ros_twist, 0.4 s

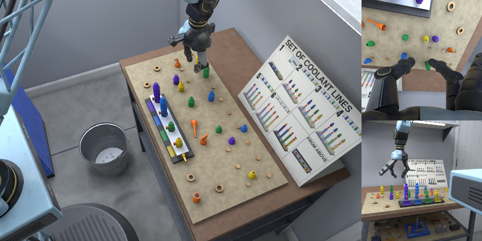R 760 181 173, -1 6 -100, 9 99 5, 32, tips 0 -29 176, 30 125 157, 0 26 178, -30 124 157. Base. Camera 298 -450 957, 30 47 -83, 84 -54 0

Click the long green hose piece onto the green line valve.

twist: {linear: {x: 0.177, y: 0.065, z: -0.091}, angular: {x: 0.01, y: -0.01, z: 0.91}}
gripper: {position: 0.031}
thumb: {thumb_x: 0.000, thumb_y: 0.000, thumb_z: 0.000}
index: {index_x: 0.000, index_y: 0.000, index_z: 0.000}
middle: {middle_x: 0.000, middle_y: 0.000, middle_z: 0.000}
ring: {ring_x: 0.000, ring_y: 0.002, ring_z: -0.002}
cmd_vel: {linear: {x: 0.000, y: 0.000}, angular: {z: 0.000}}
